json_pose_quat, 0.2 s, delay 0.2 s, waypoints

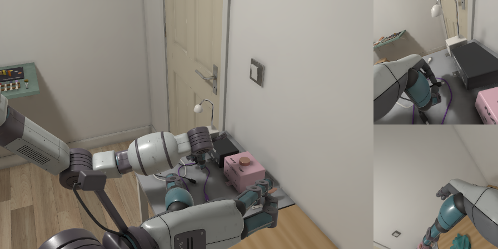R 628 -306 612, 30 92 -26, 95 -31 2, 119, tips 21 -14 152, 30 130 154, 6 130 155. L 702 517 32, 18 11 -98, 43 -90 -2, 0, tips 25 -43 133, 27 -71 135, 9 -55 78. Base. Camera 540 -753 994, 8 85 -51, 99 -10 -1
{"right": {"position": [0.628, -0.306, 0.612], "rotation": [0.350, -0.639, -0.473, -0.496], "gripper": 0.119, "thumb": [0.021, -0.014, 0.152], "index": [0.030, 0.130, 0.154], "middle": [0.006, 0.130, 0.155]}, "left": {"position": [0.702, 0.517, 0.032], "rotation": [0.034, -0.971, -0.216, -0.101], "gripper": 0.000, "thumb": [0.025, -0.043, 0.133], "index": [0.027, -0.071, 0.135], "middle": [0.009, -0.055, 0.078]}, "base": [0.000, 0.000, 0.000]}

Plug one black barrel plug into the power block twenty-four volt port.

{"right": {"position": [0.629, -0.307, 0.612], "rotation": [0.350, -0.639, -0.472, -0.496]}, "left": {"position": [0.717, 0.522, 0.032], "rotation": [0.033, -0.971, -0.216, -0.101], "thumb": [0.026, -0.051, 0.129], "index": [0.029, -0.062, 0.130], "middle": [0.009, -0.055, 0.079]}, "base": [0.000, 0.000, -0.001]}
